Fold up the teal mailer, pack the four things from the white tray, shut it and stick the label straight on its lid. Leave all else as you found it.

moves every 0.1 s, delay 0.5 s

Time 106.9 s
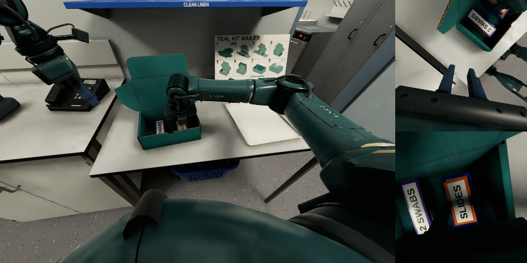C546 R487596352494596526597499525050e565544328 L428554335516598513562501422030e388530266 E483546

R500484501
R500468500500499500500
R503455500500495500500
R506451501499491499500
R509460503499487499500
R511472503499484499500
R512479502499483499500
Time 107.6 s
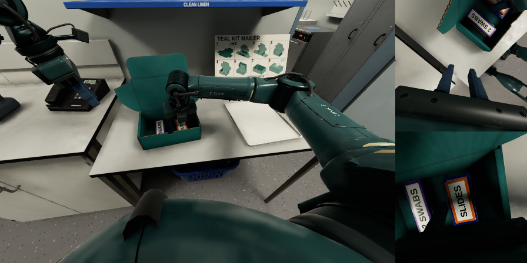C546 R487592352494596526597499525056e565542328 L428554335516598513562501422030e388530266 E483546

R512479502499483499500
R512480502499482499500
R513482503499482499500
R513484503499482499500
R513484502499482499500
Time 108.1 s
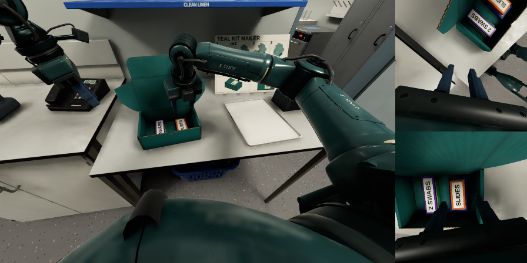C546 R491573353490597523589498545056e569533328 L428554335516598513562501422030e388530266 E483546

R513484502499482500500
R512484503499482500500
R512484504499482499500
R512485504499481499500 L500500501500501500500
R511486505499481499500 L502498507500504500500
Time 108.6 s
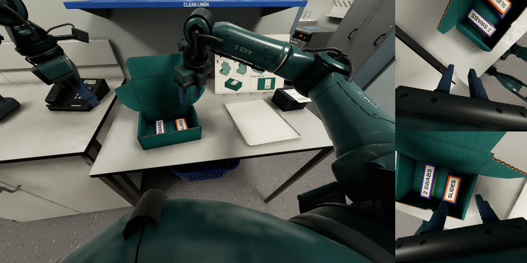C546 R497563354485597517571498571056e576530327 L428554335516598513562501422030e388530266 E483546

R510487508500482499500 L504496514500507500500
R509488510500482499500 L506495518500509500500
R509489510499482499500 L506495519500510500500
R507491513499482500500 L506494520500511500500
R505493516500481500500 L506494521500511500500
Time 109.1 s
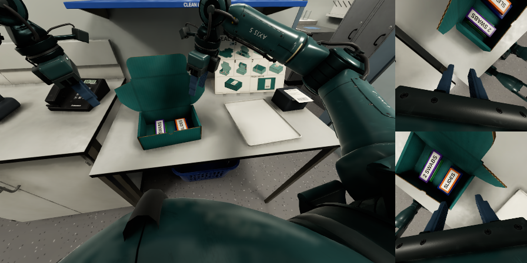C546 R504555356481598509543500590056e580527325 L428554335516598513561500421030e388530266 E483546

R503494518501481499500 L506494522500511500500
R503494520501481499500 L507494523501512500500
R501496527500479500500 L507493525501513500500
R500499531500478500500 L507493525501513500500
R498500522501485500500 L505496517500509500500
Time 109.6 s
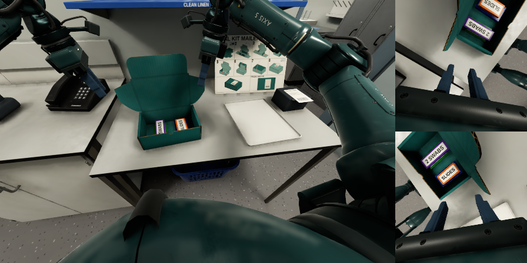C546 R508549360480598502516501599056e579525325 L431551344518598510548500413030e395527274 E483546

R499500509
hold
hold
R497515499499501500497 L503514501500498500500
R494528499 L506528501499497500500
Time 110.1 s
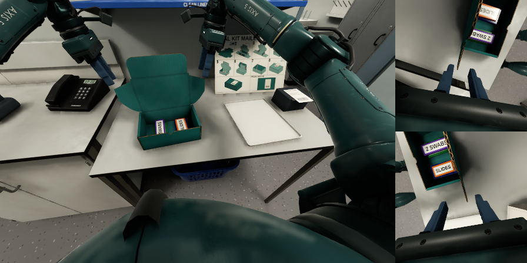C546 R508547374480598494476501597056e569522327 L434548357520598506526500404030e409521283 E483546

R493532499499500499497 L506532501
R494525499 L504525501
R497514499500500500497 L503514500
R499505499
R500500500500500500497
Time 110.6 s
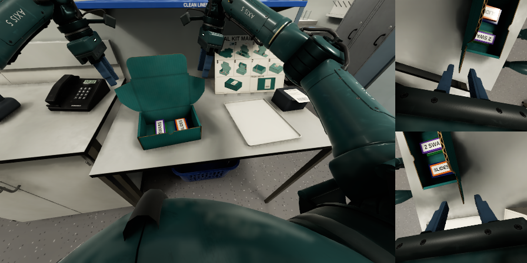C545 R507551375480598494475501597053e567523328 L435551357520598505526500404030e412521285 E483546

hold
R500500500500500500497
R500500500500500500460 L500500500500500500470
R500500500500500500460
R500500500500500500467
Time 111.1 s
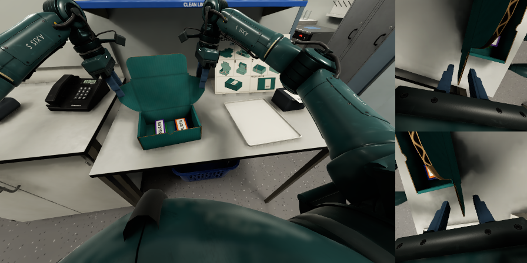C546 R505559374481598493475502597047e568528328 L437560358519598505527499404030e410528284 E483546

hold
hold
hold
R500500500500501500500 L500500500500499500500
R500500497500509500500 L501500497500491500500
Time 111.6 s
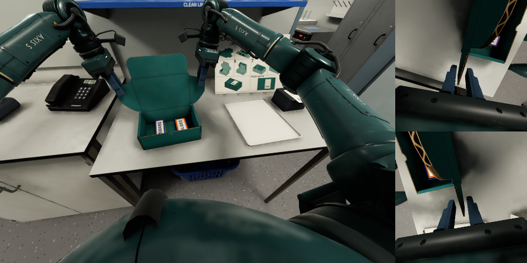C546 R505559374481598493475502597024e568528328 L437560358520598505527499404019e410528284 E483546

R500500493501520500500 L503500494500480500500
R500500490501527500500 L504500492500474500500
R500500490500529500500 L505500491500473500500
R498500491500529500500 L506500492500472500500
R497500491500529500500e510496497 L507500493499471500500
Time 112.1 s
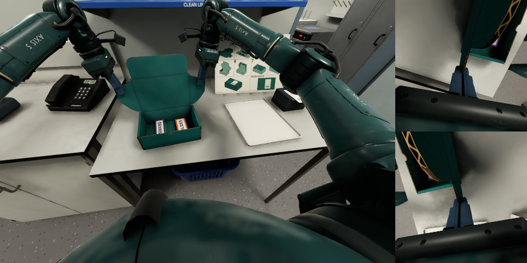C546 R505559374481598493476502597002e568528328 L437560357519598505529500404002e409528284 E483546

R496500491500529500500e508495497 L508500494499471500500
R496500491500530500500e504497499 L508500494499471500500
R495500492500530500500 L509500495499471500500
R494500492500529500500 L509500496499470500500
R493500493500529500500 L509500497499470500500
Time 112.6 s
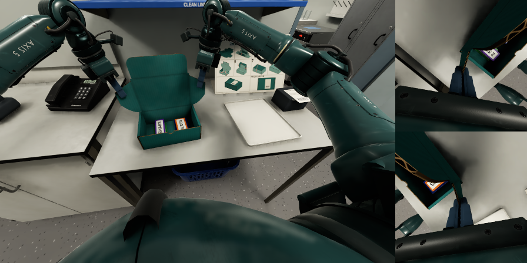C546 R505559370481598504524501597002e575529327 L439560354515598515568501427002e403530280 E483546

R493500493500529499500 L509500497499470500500
R493500494501529500500 L509500498500471500500
R493500495501529500500 L509500499500471500500
R492500496501529500500 L509500500500471500500
R493500496502528500500 L509501500501472500500
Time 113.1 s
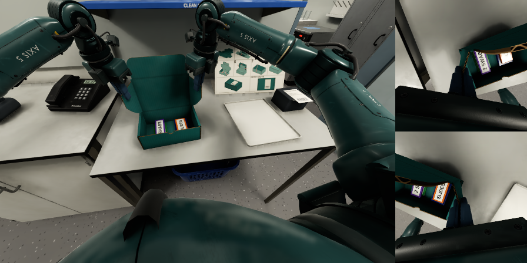C546 R503560365486598513569500572002e576528327 L444560351506598520596501471002e402530279 E483546

R498505490510520503500 L507506492509480501500
R504512482520510505500 L506512482519491504500
R508519476526503507500 L505519474525498506500
R509525476527501507500 L504525473526500506500
R508528478524500506500 L504529477524500505500
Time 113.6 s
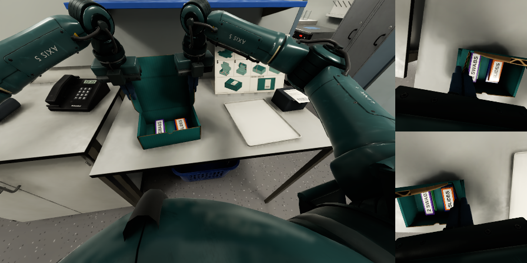C546 R499560362493598519594500534002e571526327 L449560351496598521599501516002e406528282 E483546

R507530482519500505500 L503530481519500503500
R505529487515500505500 L502530486515500503500
R504527492514500504500e505517498 L501528491514500503500e497514495
R503521496510500503500 L500522494510500501500e496520494
R502513499 L499514497503500500500
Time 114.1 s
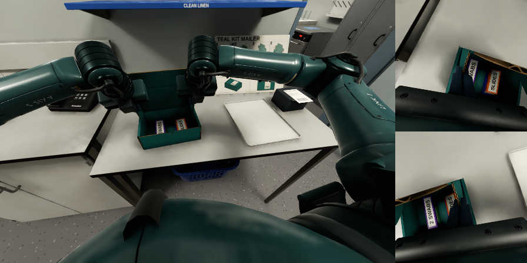C545 R500567353486581558598503519002e581530326 L453567341484580558595497531002e397533275 E483546

hold
hold
L499506500497500499540
L499506500497500499540
L500502501498500499540
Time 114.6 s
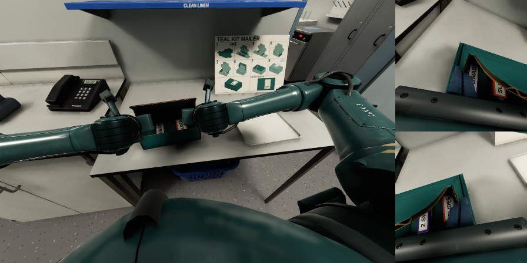C545 R501576347480559578598506521002e585538324 L454576336480558579596493529002e393542271 E483546

L500500500499500499540
L500500500499500499540
L500501500499500500540
L500500501500500500540
L500500500500500500540
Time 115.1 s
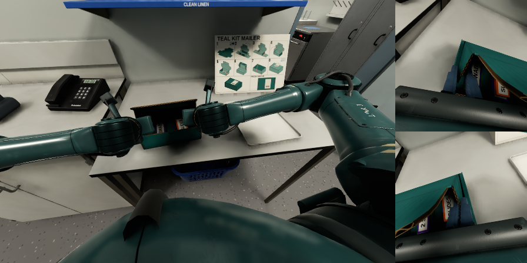C545 R502577347480559578598506521002e586539324 L454578336480560578595494529021e393544271 E483546

L500500500500500500540
L500501500500500500540
hold
hold
hold
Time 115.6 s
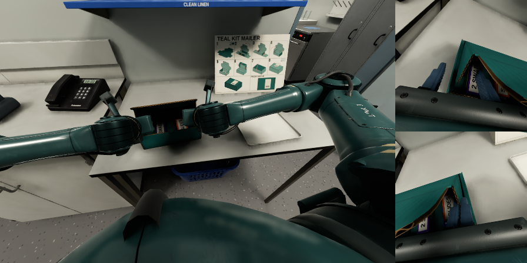C545 R502577347480559578598506521002e586539324 L454578336481561577595493529061e393544271 E483546

hold
L501498499
L502491489500501500500
L502483480499504501500
L490481482498515502500
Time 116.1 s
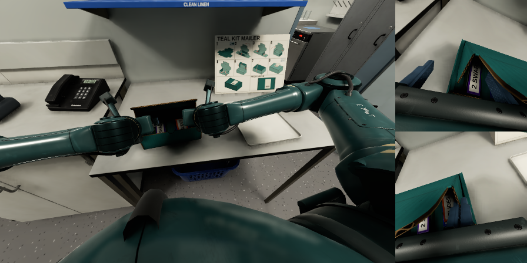C545 R502577347480559578598506521002e586539324 L454578336481560577595493529110e392544271 E483546

L479484490497525502500
L475489496498526502500
L481493499498521501500
L484495501498518501500e483490462
L483496502498518501500e487489466
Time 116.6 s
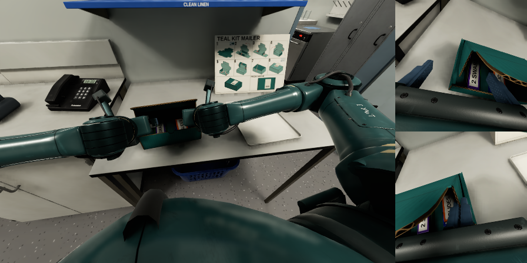C545 R501577347480559578598506521002e585539324 L455573330484561578597494525110e391542270 E483546

Re500499500 L483497504497521499500e490491467
Re500498500 L483498507496523496500e493492473
Re500499500 L484497511496524492500e496498484
L489498516494523488500e500509501
L494500520493521484500e504520515
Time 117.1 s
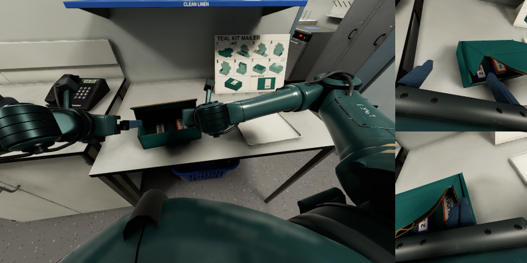C545 R501576347480559578598506521002e586539324 L444568329513564576599497486110e376536245 E483546

L501501520493517483500
L504501518493512484500
L506502516493509485500
L505502516493508486500
L506502517493507486500
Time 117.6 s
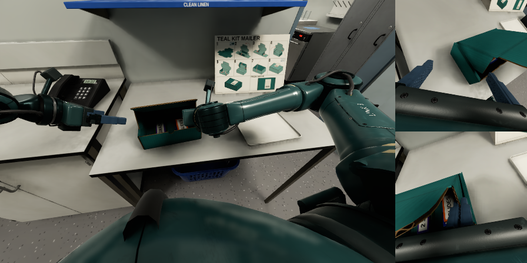C545 R502576348480559578598506521002e586538324 L436567334548565559585482450110e373535235 E483546

L506502517493506486500
L507502517492506485500
L507502518492506485500
L517505522491507484500
L529508526491507482500
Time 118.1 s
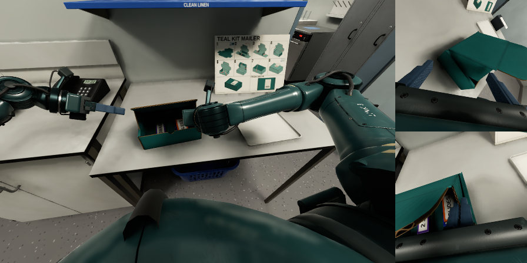C545 R502577347480559578598506521002e586538324 L437569342573555540567456440110e377544247 E483546

L541512523494505487500
L545514516
L542513510
L537512507
L523508502502500501500
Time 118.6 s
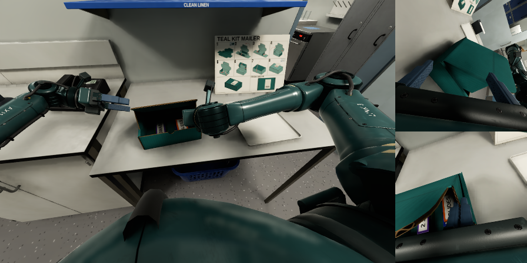C545 R502577347480559578598506521002e586538324 L444570353591535522541430442110e388551263 E483546

L510504497504501501500
L501502496
L499501498
hold
hold
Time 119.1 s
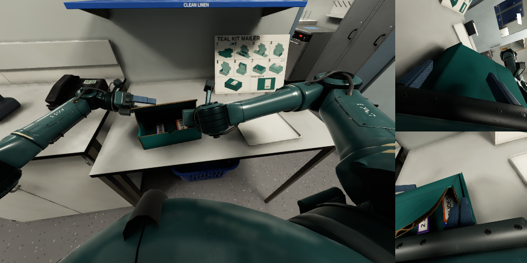C545 R502577347480559578598506521002e585538324 L464576360594528518533425443110e401557275 E483546

R501504500498500499533
hold
R501504500
R500501500499500500500
hold
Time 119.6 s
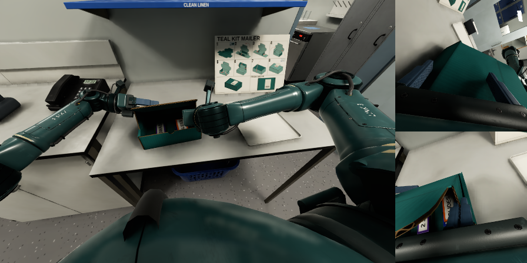C545 R502577347480559578598506521002e586538324 L465577358594528518533427440110e400558274 E483546

hold
hold
hold
R500499498
R504491489500499500500
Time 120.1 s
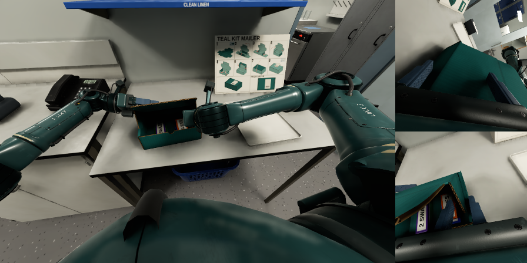C546 R502578347480561577598506520034e586539324 L465577358594528518533427440110e400558274 E483546

R508482479500496500500
R518477479500485499500
R524478486500473497500
R520484494501476498500
hold
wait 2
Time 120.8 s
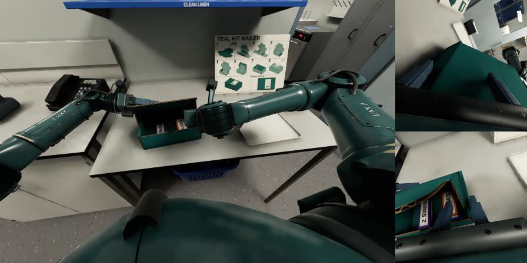C546 R503574343478561576597506523035e588537323 L465577358594528518533427440110e400558274 E483546

hold
hold
R508496499499489501500
R516491497498478501500
R522487496498472502500
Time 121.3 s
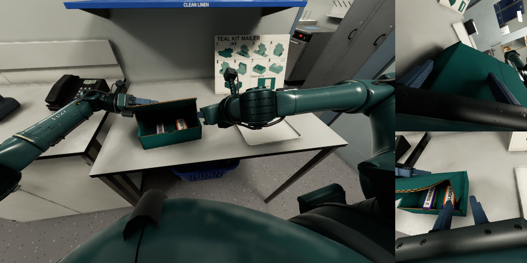C546 R510568339459561568587504549035e608534311 L465577358594528518533427440110e401558274 E483546

R518488496497473504500
R512490497495477509500
R507492498492481512500
R506493499490483512500
R505494499489483513500
